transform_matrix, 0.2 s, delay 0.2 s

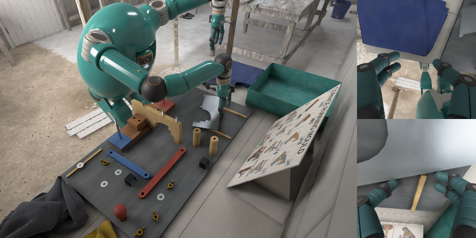R 588 -37 25, 13 5 -99, -12 99 3, 64, tips 0 -41 140, 12 40 141, -12 40 141. L 428 216 204, 0 -1 -100, 0 -100 1, 60, tips 0 39 145, 12 -38 147, -12 -38 147. Base. Camera 785 -827 686, -36 65 -67, 88 47 -2
right matrix: -0.984 -0.122 0.130 0.588 -0.117 0.992 0.046 -0.037 -0.135 0.030 -0.990 0.025; gripper: 0.064; thumb: 0.000 -0.041 0.140; index: 0.012 0.040 0.141; middle: -0.012 0.040 0.141
left matrix: 1.000 0.000 -0.005 0.428 0.000 -1.000 -0.012 0.216 -0.005 0.012 -1.000 0.204; gripper: 0.060; thumb: 0.000 0.039 0.145; index: 0.012 -0.038 0.147; middle: -0.012 -0.038 0.147
base: 0.000 0.000 0.000

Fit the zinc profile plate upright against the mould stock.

right matrix: -0.960 -0.251 0.126 0.587 -0.246 0.968 0.051 -0.044 -0.135 0.018 -0.991 0.052; gripper: 0.054; thumb: 0.000 -0.036 0.134; index: 0.012 0.035 0.134; middle: -0.012 0.035 0.134
